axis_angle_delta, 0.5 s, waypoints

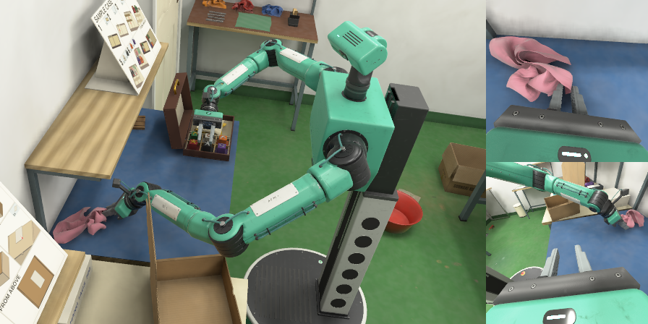R 526 -110 972, -3 93 -38, 100 4 1, 33. L 825 161 797, 73 -15 -67, -20 -98 1, 18. Base. Camera 417 1350 2007, -3 -79 -61, -99 -6 13

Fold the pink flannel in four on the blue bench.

right position: 0.0 0.0 0.0
left position: 0.2 -0.1 0.1; gripper: 0.9
base: 0.0 0.0 0.0
